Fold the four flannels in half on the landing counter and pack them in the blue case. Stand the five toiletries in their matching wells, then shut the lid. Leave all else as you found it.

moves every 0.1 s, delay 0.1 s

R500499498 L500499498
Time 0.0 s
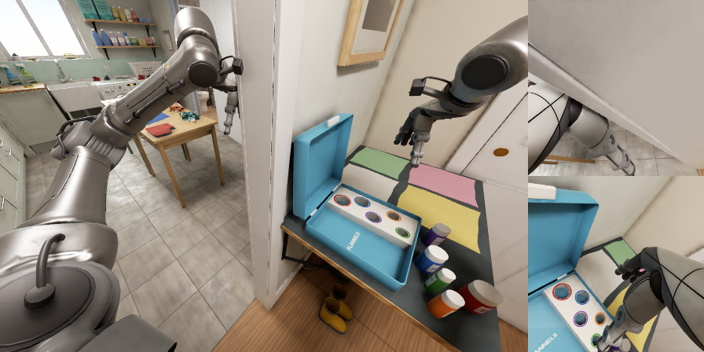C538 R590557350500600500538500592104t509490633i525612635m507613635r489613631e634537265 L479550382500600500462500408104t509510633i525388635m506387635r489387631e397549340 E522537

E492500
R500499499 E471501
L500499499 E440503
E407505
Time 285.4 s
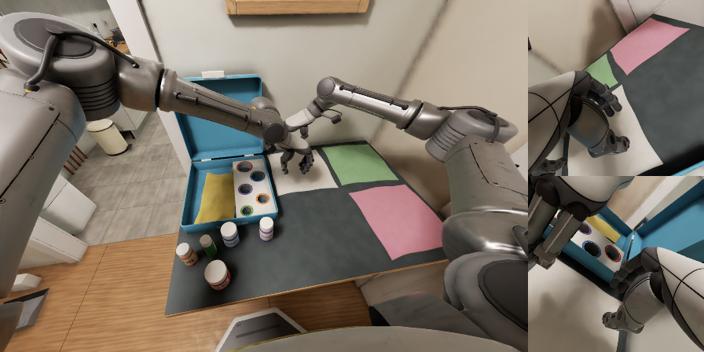C547 R526608394496600508401497488043t514521634i525580635m507580636r489581631e606555328 L526608359500600500401500484043t514479634i525419635m506419635r489419632e430521317 E488546

R510513518499502501500 L519512510
R508514517e486507508 L516514509
R508516516500501500500 L514517507
R506520514 L512521505
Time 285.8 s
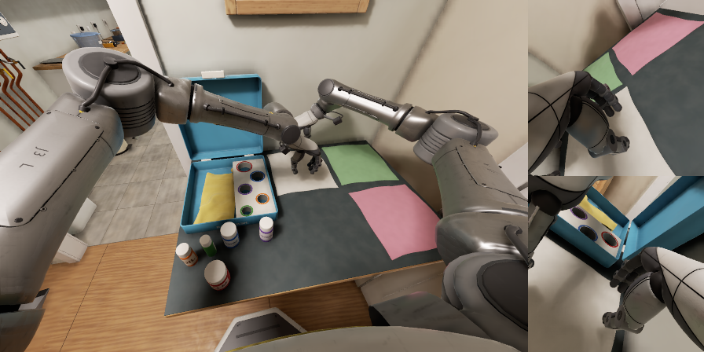C547 R531614403495600506401495491043t514521634i525580635m507580636r489581631e602559330 L535614364501600500401501484043t514479634i525419635m506419635r489419632e439530320 E488546

R504525512 L510525504
R502526509 L507526502
R501523504 L502523500e509520501
R500518500 L499518498e505514500
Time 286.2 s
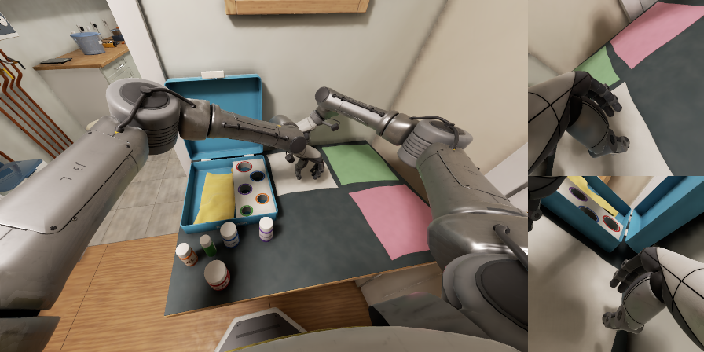C547 R533625409494600506401495491043t514521634i525580635m507580636r489581631e596565332 L539625366501600500401501484043t514479634i525419635m506419635r489419632e445541320 E488546

R499513498 L499513498e503514500
R499507497 L499508498e502512500
R499502498 Le502507500
hold
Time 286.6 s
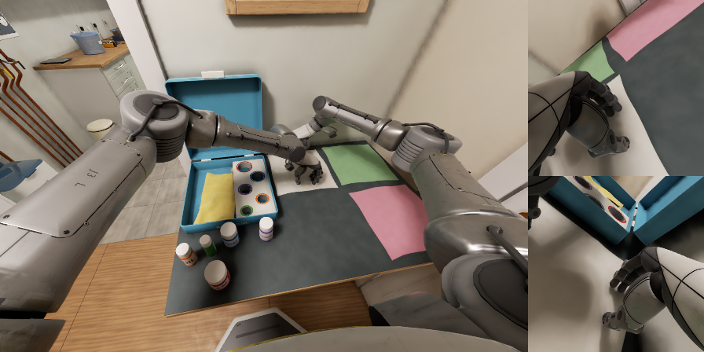C547 R533632409495600506400495491043t514521634i525580635m507580636r489581631e595568332 L539632366501600500401501484043t514479634i525419635m506419635r489419632e446545321 E488546

hold
hold
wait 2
L498498498
hold
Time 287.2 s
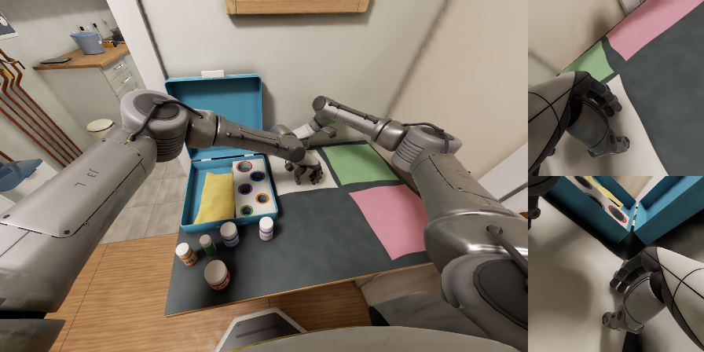C547 R533632409495600506400495491043t514521634i525580635m507580636r489581631e594568332 L539632366501600500401501483043t514479634i525419635m506419635r489419632e446544321 E488546

hold
hold
R500500498
R500502499 L499501499
R499502499 L499503499
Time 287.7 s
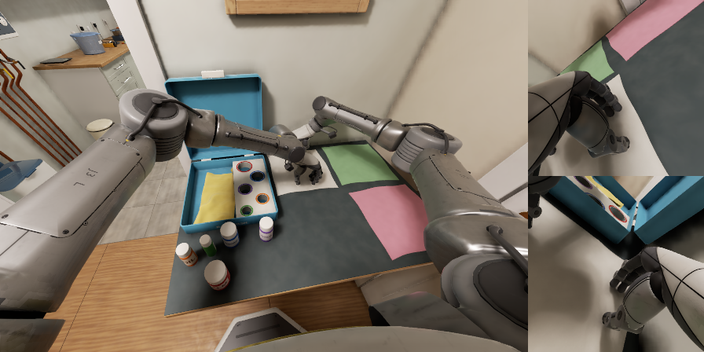C547 R533632409495600506400495491043t514521634i525580635m507580636r489581631e595568332 L539632366501600500401501483043t514479634i525419635m506419635r489419632e446544321 E488546

R498503499t500499500 L500504498
L500504498
R499504499 L499505498
R500503499500500500500
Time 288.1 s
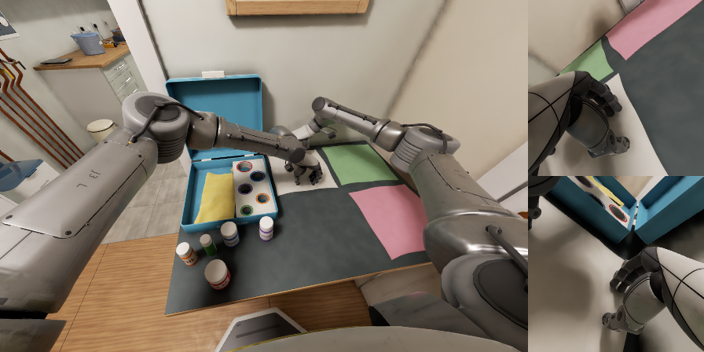C547 R533632410495600507400496491044t514521634i525580635m507580636r489581631e594568333 L539633367501600501401501483044t514480634i525420635m506419635r489419632e447545321 E488546

R500504499
L499504498
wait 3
R499504499
Lt500499500i501499501
Rt500500501
hold
hold
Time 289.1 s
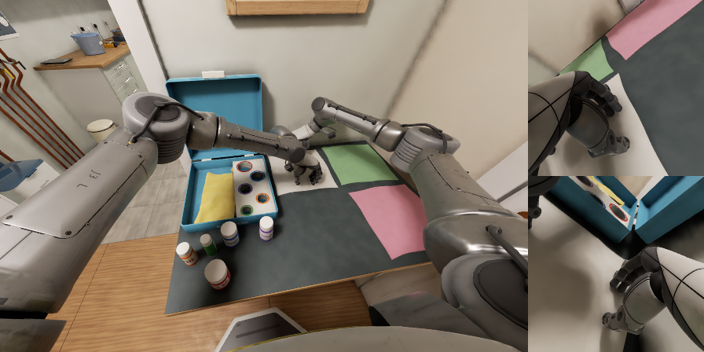C547 R533632410496600507400497492043t514521634i525580635m507580636r489581631e594568333 L539632367501600501401501483044t514479634i525420636m506419635r489419632e447545322 E488546

Rt500503500i500497500m500496500r500496500 Lt501496500i500504500m500503500r500504500
Rt501506500i500495500m500494500r500495500 Lt501495500i500506500m500505500r500506500
Rm500494500r500495500
Ri500495500m500494500r500495500 L499504498i500502499m500505500r500506500
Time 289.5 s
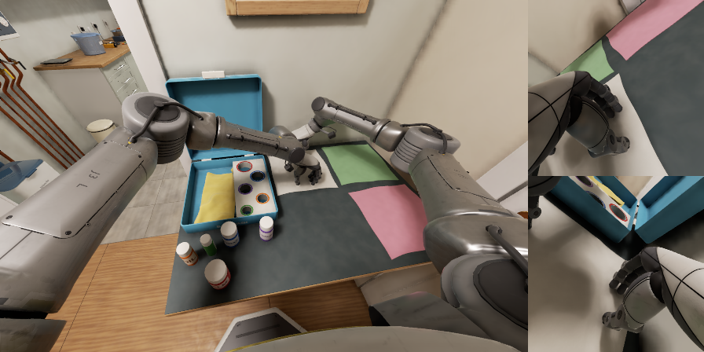C547 R533632410496600507400497492038t514522635i525577635m507576636r489577631e594568333 L539632367502600501401502483041t514479634i525421636m506423635r489424632e447546322 E488546

Rt501506499i500496500m500494499r500495500 Lt501495500m500505500r500506500
Rt501507499i500495500m500494499r500495500 Lr500506500
Rt500502500i500495500m500494500r500495500 Lt501495500i500499500m500505500r500506500
Ri500495500r500495500 Lt501494500i500499500m500504500r500506500
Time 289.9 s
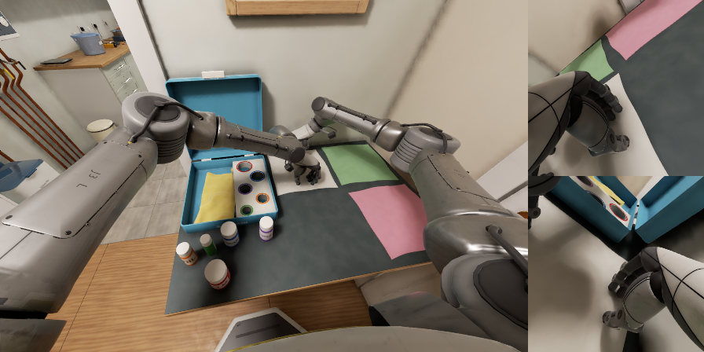C547 R533632410496600507400497492031t514523634i525571635m507568635r489571631e594568333 L539632367501600501401501483036t514477634i525422635m506429635r489431632e447545322 E488546

Ri500495500m500495500r500495500 Lm500505500r500506500
Ri500495500m500495500r500495500 Lt501493500m500505500r500506500
Ri500495500m500495500r500495500 Lt501493499i500499500m500505500r500506500
Ri500495500m500495500r500495500 Lt501492499m500505500r500506500
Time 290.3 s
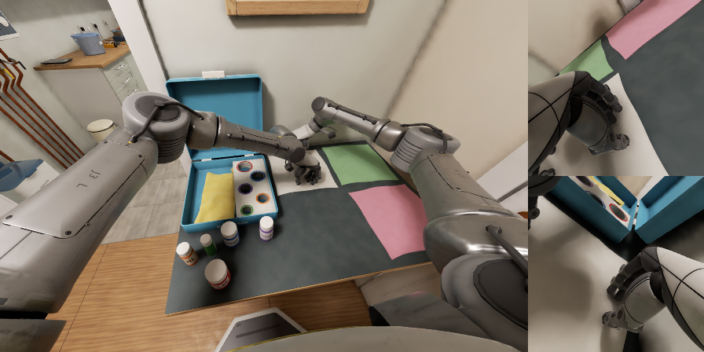C547 R533632410496600507400497492025t514522635i525564635m507562635r489564631e594568334 L539632367501600501401501483032t514476635i525421635m506435635r489439632e447545322 E488546

Ri500495500m500495500r500495500 Lt501491499m500505500r500506500
Ri500495500m500495500r500495500 Lm500505500r500506499
Ri500495500m500494500r500494500 Lm500505500r500505499
Ri500494500m500494500r500494500 Lt502490499m500505500
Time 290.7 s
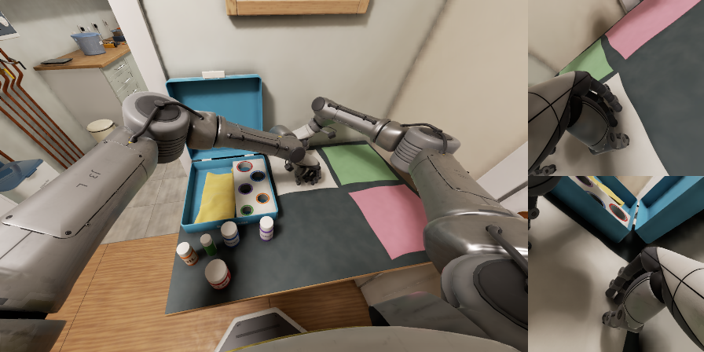C547 R533632410496600507400497492019t514522635i525558636m507556636r489558632e594568334 L539632367500600501401501483028t514475635i525420635m506441635r489446631e447545322 E488546

Ri500494499r500495500 Lm500505500
Rt501511499i499497499m500498499 Lt502489499m500505500
Rt502519497i498494498m499497498 Lm500504500
Rt503527494i497491496m499495497 Lt502488499
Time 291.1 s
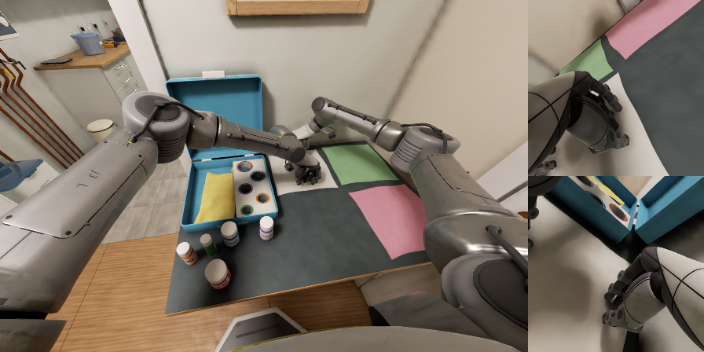C547 R534632410496600507400497492012t514523635i525552635m507550635r489552632e594568334 L539632367500600501401500483025t514475635i525420635m506447636r489448631e447545322 E488546

Rt503529492i497490495m499495497 Lt502487499
Rt502520494i498493497 Lt502486499
Rt501516495m500498499 Lt503485499
Rt501516495 Lt502485497i500502500m500501499r500492500
